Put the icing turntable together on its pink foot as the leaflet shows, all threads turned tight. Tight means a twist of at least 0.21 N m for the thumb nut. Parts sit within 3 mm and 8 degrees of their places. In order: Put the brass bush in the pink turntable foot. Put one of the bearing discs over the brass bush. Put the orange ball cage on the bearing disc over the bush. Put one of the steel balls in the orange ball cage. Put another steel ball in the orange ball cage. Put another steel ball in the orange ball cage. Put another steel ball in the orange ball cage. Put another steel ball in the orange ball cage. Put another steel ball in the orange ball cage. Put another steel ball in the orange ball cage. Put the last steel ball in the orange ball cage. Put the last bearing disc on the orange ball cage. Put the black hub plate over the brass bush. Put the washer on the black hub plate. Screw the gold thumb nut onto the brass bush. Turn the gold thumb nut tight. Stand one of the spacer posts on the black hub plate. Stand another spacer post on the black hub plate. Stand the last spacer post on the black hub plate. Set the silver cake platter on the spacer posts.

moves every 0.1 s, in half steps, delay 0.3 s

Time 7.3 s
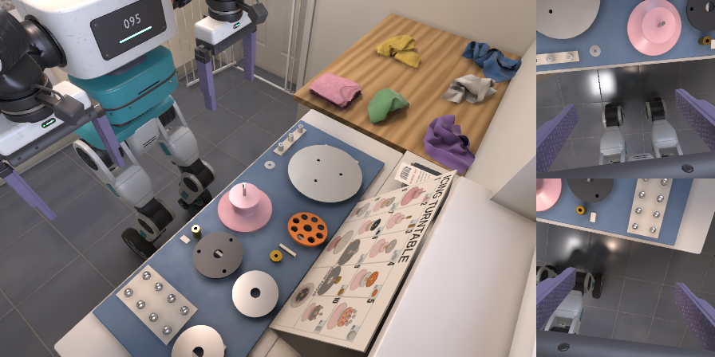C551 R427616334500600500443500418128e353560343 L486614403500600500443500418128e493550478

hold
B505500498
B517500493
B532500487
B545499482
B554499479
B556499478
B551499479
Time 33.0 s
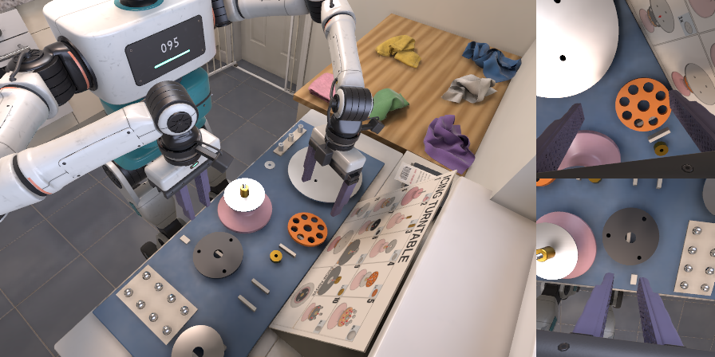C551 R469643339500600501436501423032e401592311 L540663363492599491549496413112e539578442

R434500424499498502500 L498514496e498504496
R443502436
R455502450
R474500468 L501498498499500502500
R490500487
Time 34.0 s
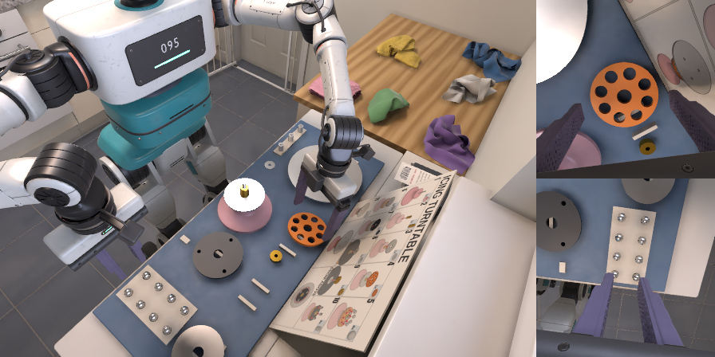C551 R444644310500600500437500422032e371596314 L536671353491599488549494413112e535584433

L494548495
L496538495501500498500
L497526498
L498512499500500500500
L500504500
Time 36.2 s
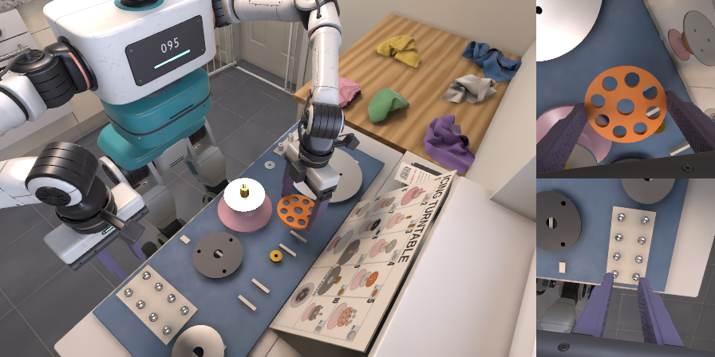C551 R444644310500600500437500422032e372595314 L526664356493599490548495413102e534578435

L418448531508500496500
L422456529508502496500
L429470526508502496500
L446496521
L469530511
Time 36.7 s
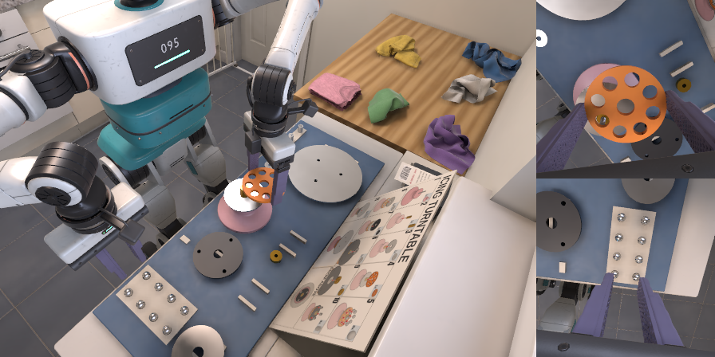C551 R444644311500600500437500422032e372596314 L504649364498600497548498412102e527562436

L489548504500500500500
L497550500
L500536500
L500520500
L501506498
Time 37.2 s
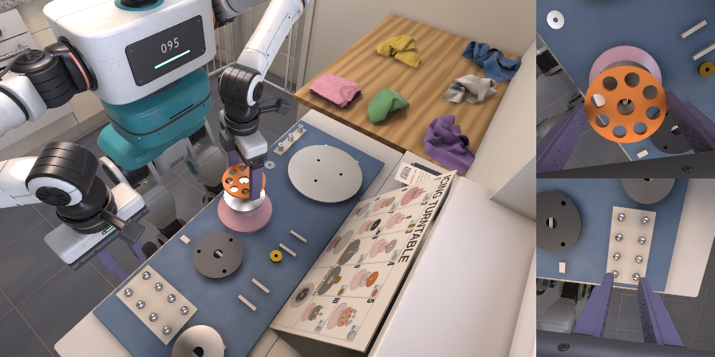C551 R444644310500600500437500422032e372596314 L494653368500600500547500412102e523560433

hold
L500500500
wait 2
L502500501
L500502503
L500506503
L502508501
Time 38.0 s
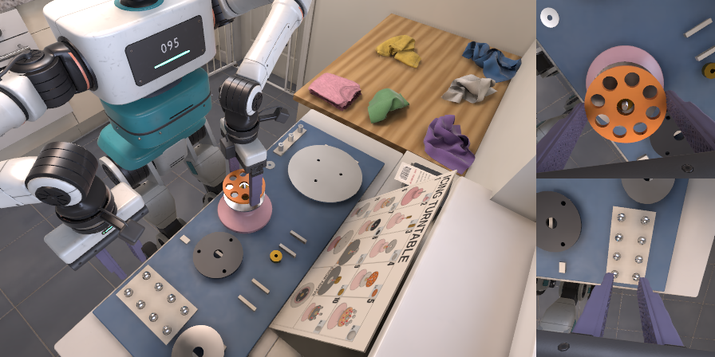C551 R444644310500600500437500422032e372596314 L494657368500600500547500412102e523562432

L500510500
L500510500
L499510502e495498496
L499510502
L500510500
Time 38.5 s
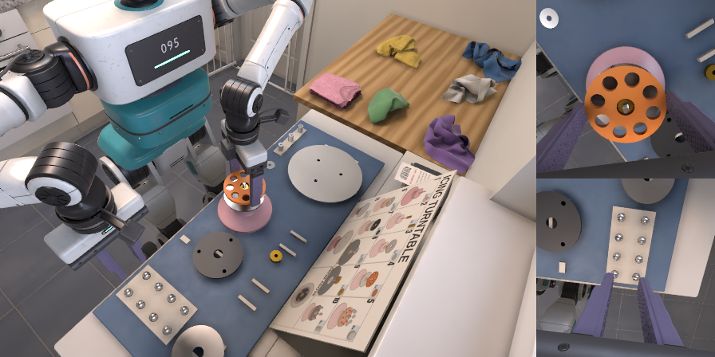C551 R444644310500600500437500422032e372596314 L494659368500600500547500412102e523563432

L500510500
L500510500
L500510500
L500510500
L500510500
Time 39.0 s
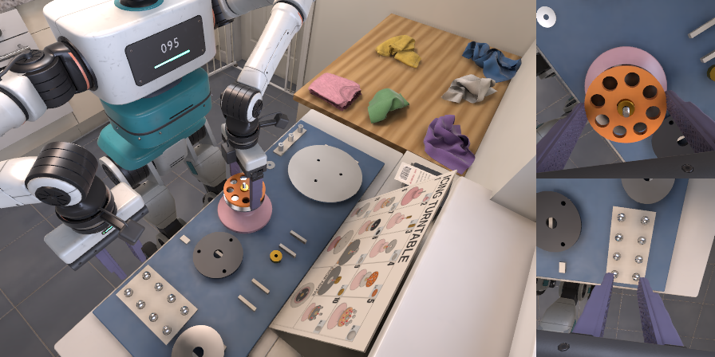C551 R444644310500600500437500422032e372595314 L494662368500600500547500412102e523563431

L500510500
L500510500
L500508500
hold
hold
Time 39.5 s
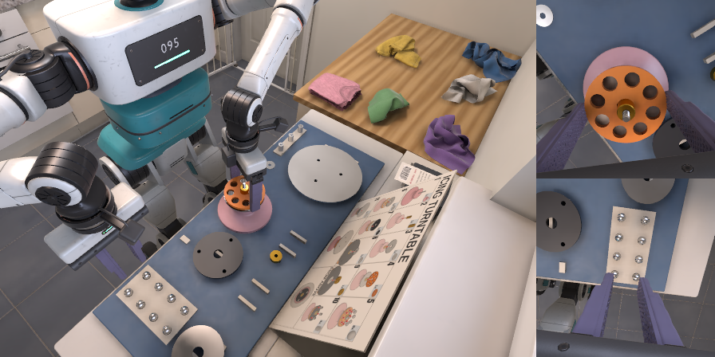C551 R444644310500600500437500422032e372595314 L494665368500600500547500412102e523564430

L500500500500500500514
hold
hold
hold
R500504500 L500496500
R503522502500498500500 L505472506
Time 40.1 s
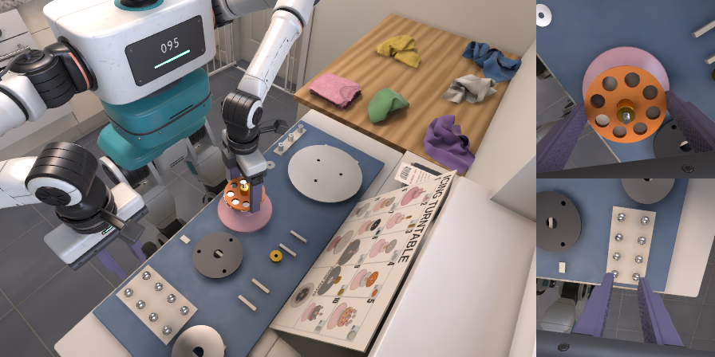C551 R444644310500600500437500422032e372595314 L494665368500600500547500412104e523565430

R507546508 L512448517500502500460
R510566513 L522446530500514500460
R512580514e501514498 L533460543500528500460
R511582511500498500500 L541474554500534500500
R510574510 L547484564503536500460
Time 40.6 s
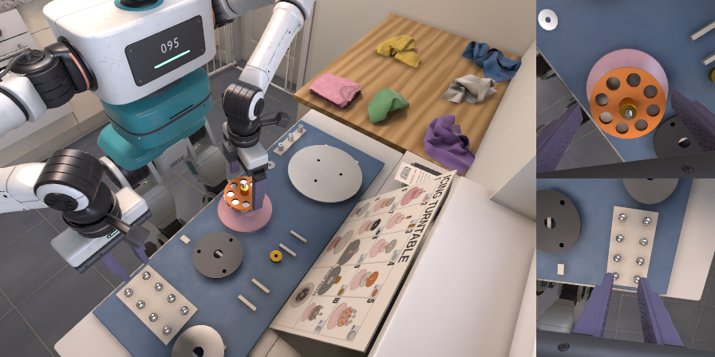C551 R445649311500600500438500422032e371597314 L496660370500600500546500411116e524562433

R505558506 L550486569503536500474e535496572
R503540502 L552486567502536501500e533496576
R502520501 L550488569502536501500
L550488569501536498500
L550488566501536498500
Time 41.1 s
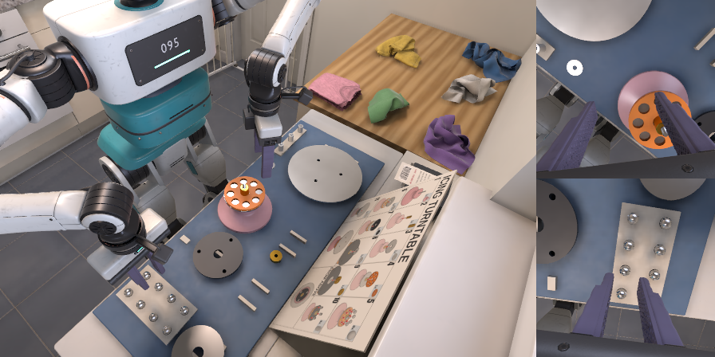C551 R447669314499600500438500421032e373602313 L507652385500600500517500402076e534559451

L550486566503536500500
R500500500 L552488567503536500500
L552488567501536498500e508516582
L549486568501536498500e502516582
L549486568501536498500e499522580
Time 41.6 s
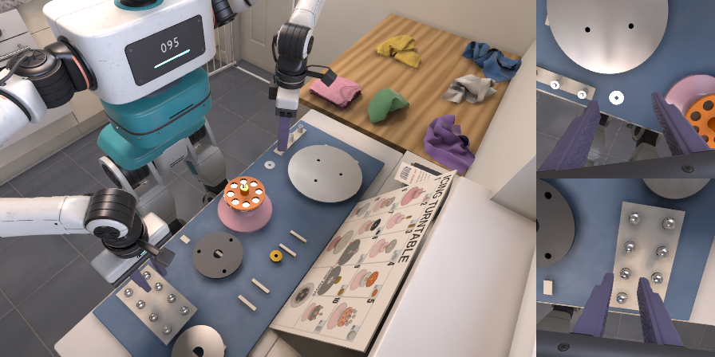C551 R447672314499600500438500421032e373602314 L520649404500600500483500401058e542562474

L550488566503534500500e497524576
L547490564503532500500e494526566
L538490549501526498500e494522554
L526494535501520498500e494516534
L514496518
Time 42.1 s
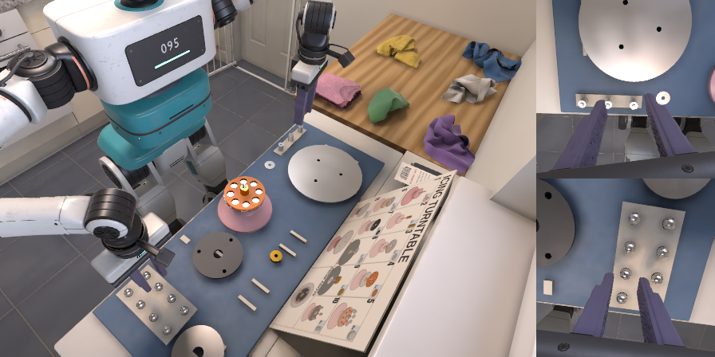C551 R447672314500600500438500421032e373602314 L534645422500600499451499413050e543568497

hold
hold
hold
R500522500
R500544500
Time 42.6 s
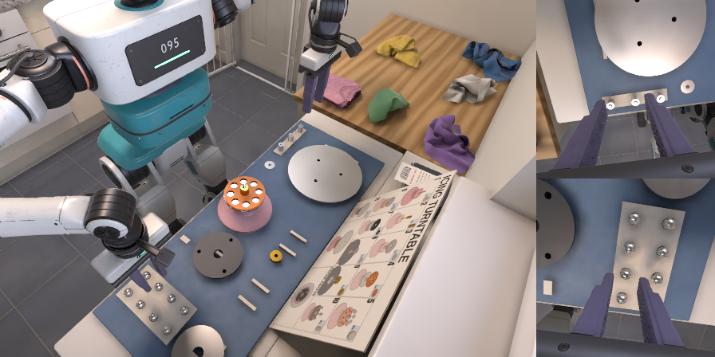C551 R447672314499600500438500421032e373602314 L540644430500600500439500421050e541572506

R497550500
R500542500
R500528500
R500512500
R500504500
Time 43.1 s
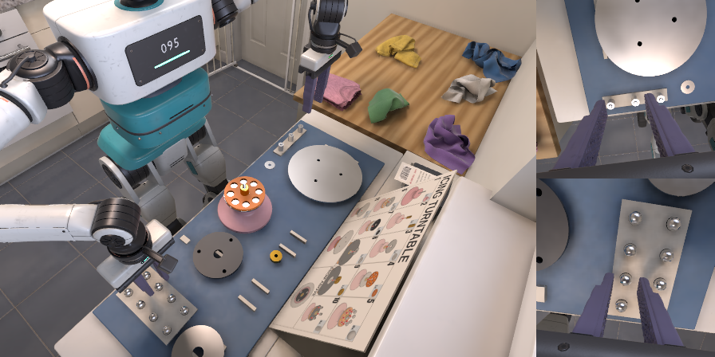C551 R447679314499600500438500421032e373604314 L540644430500600500439500421050e541572505

hold
hold
R500500500500500500483
hold
hold
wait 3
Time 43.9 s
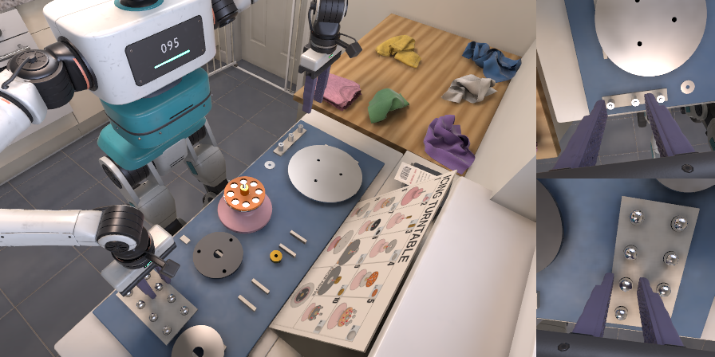C551 R447683314499600500438500421032e373606314 L540644430500600500439500421050e541572505

R500494500
R502470501
R505444506
R519430525
R537428541
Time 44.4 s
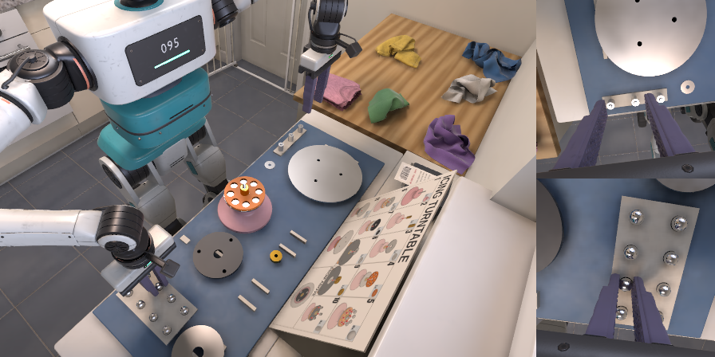C551 R447682314499600500438500421017e373605314 L540644430500600500439500421050e541572505

R552442557500500500500e561482486
R560460569e571484486
R561468575
R562470573
R564470574
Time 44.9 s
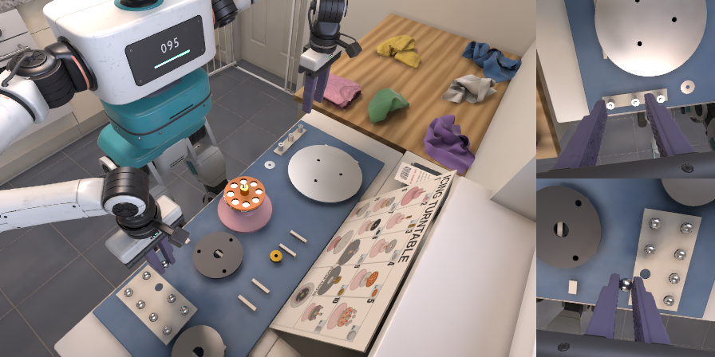C551 R455666323500600500438500421017e380601312 L540644430500600500439500421050e541572505

R564470574
R564470574
R564470574
R564470574e589480525
R564472574e588478533
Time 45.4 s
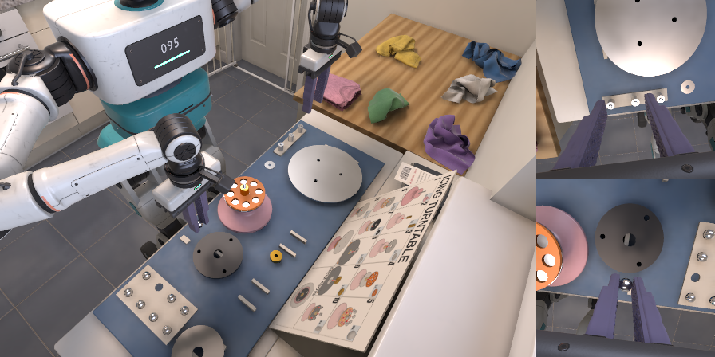C551 R472657343500600500438500421017e405599311 L540644430501600500439500421050e541572505

R564470574e588478540
R562472573e580476544
R556486565e568486542
R547502554
R532524534
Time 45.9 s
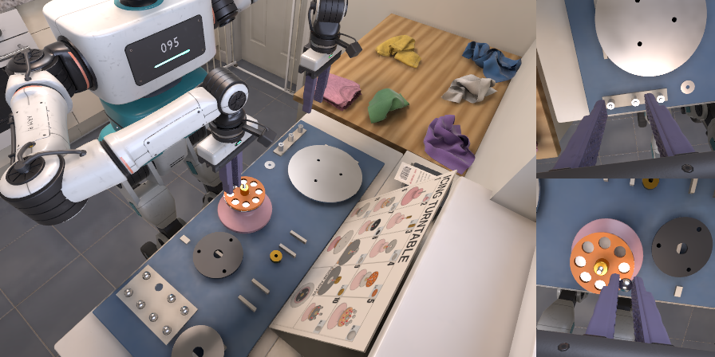C551 R489649363499600500438499421017e430593319 L540644430501600500439500421050e542571505

R513546515
R504552505
R500544500
R500528500
R500514500
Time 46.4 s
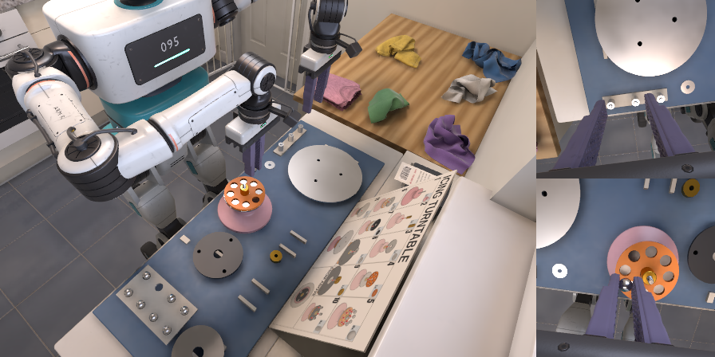C551 R500652375499600500438500421017e443594328 L540644430500600500439500421050e542571505

hold
hold
hold
R501514498
R501526498
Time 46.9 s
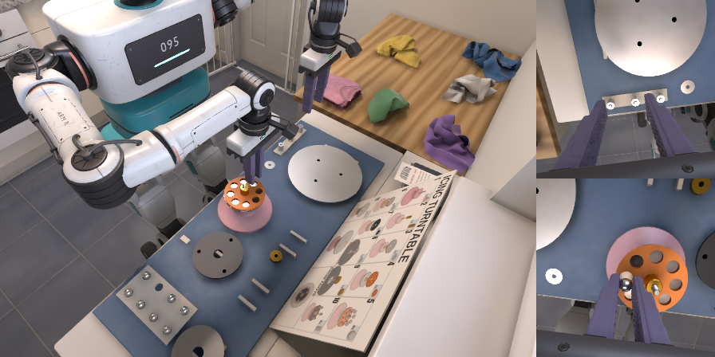C551 R500659376500600500438500421017e443597327 L540644430500600500439500421050e542571505

R500522497
R498512499500500500507
hold
hold
hold
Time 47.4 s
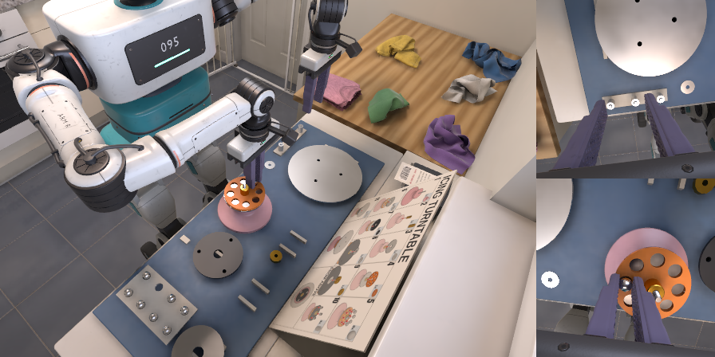C551 R500663375500600500438500421017e442599327 L540644430500600500439500421050e542572505

R500494500
R500468500
R501438498
R498412496
R491406488500500500508
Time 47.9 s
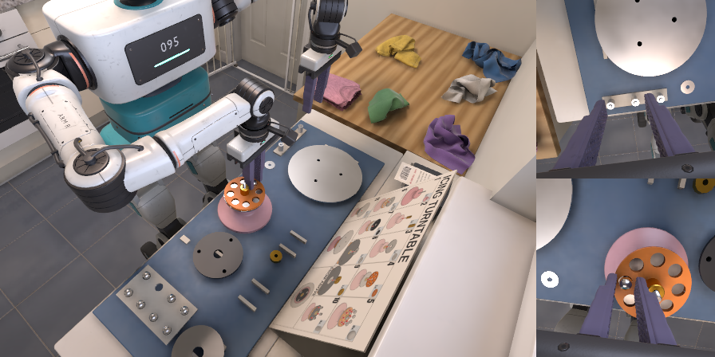C551 R500662375500600500438500421024e442599327 L540644430500600500439500421050e542571505

R473436459
R455476430
R445510415
R442530415
R443536416
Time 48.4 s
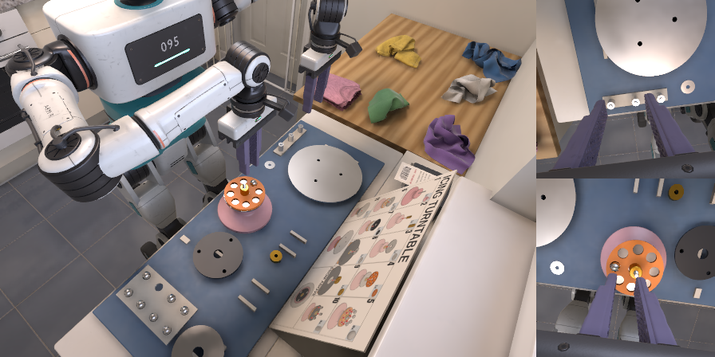C551 R496643369501600500438500421025e439590325 L540644431500600500439500421050e542571505

R445536415
R445536415
R443538416
R443536416
R445536415
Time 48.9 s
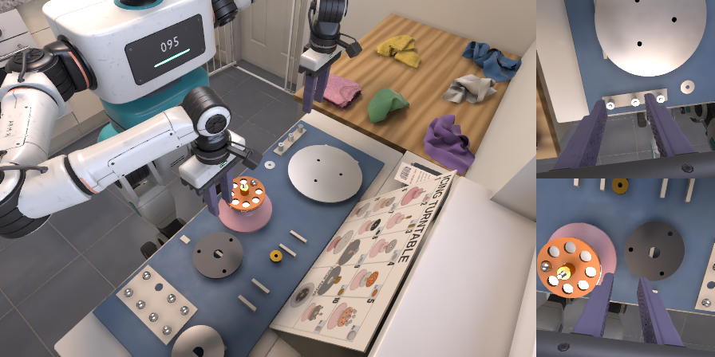C551 R481651346501600501438501421032e416595314 L540644430500600500439500421050e542572505

R445536415
R445536415
R445536417
R450538424
R465540448e461502505
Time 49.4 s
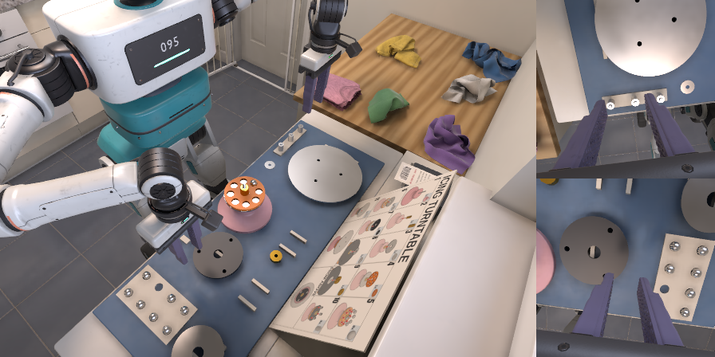C551 R465661322500600501438501421032e393601310 L540644430500600500439500421050e542572505

R479540471
R493522487
R498508496
hold
hold
